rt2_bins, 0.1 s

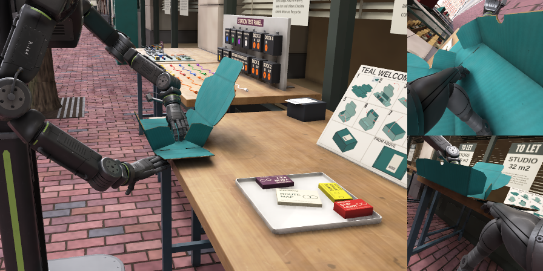R 286 -199 742, 30 57 -76, 79 30 53, 81, tips 13 -31 89, 18 110 90, 3 110 91, -11 111 87, -26 106 69. L 408 26 798, 1 -2 -100, -8 100 -2, 81, tips 13 31 89, 18 -110 90, 3 -111 91, -10 -111 88, -26 -105 69. Base. Camera 156 -1387 1236, 24 93 -29, 97 -25 1

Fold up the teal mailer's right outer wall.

0 130 125 134 122 127 140 0 128 128 128 128 128 128 128 128 128 128 128 128 128 128 128 128 128 128 128 128 128 0 128 128 128 128 128 128 128 128 128 128 128 128 128 128 128 128 128 128
